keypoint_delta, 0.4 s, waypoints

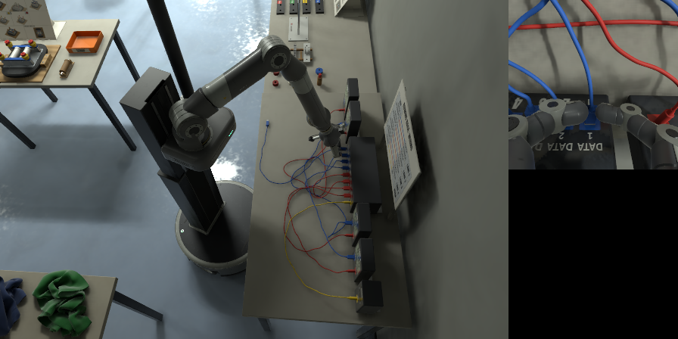R 295 1455 968, 43 90 0, 7 -4 100, 7, tips 0 -18 159, 30 123 158, 0 12 160, -30 125 157. Base. Camera 1507, -7 86 51, 100 8 0

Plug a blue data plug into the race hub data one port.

R507499499501500507500501493t500513492i500503497m500481489r500502498 B500500500
